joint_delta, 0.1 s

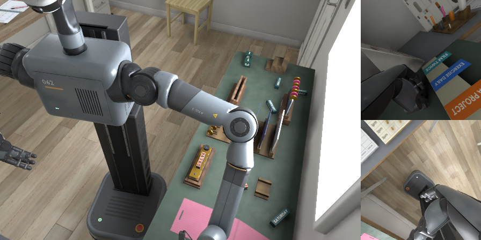R joints -35 65 13 134 -87 87 -64, 249 -181 215, -9 91 -39, -20 -40 -89, 96, tips 17 -13 122, 29 106 123, 6 107 125, -18 107 121. L joints 24 85 -76 89 -13 1 98, 490 436 17, 0 0 -100, -97 23 0, 21, tips 17 -25 124, 25 -62 125, 6 -62 125, -13 -40 66. Torso joints 720. Base. Camera 661 425 1009, -66 -12 -74, -19 98 2

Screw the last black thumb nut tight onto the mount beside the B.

Rt500500500 L500500500500500500500485t501493499i500501500m500505499r500500499 B500500500
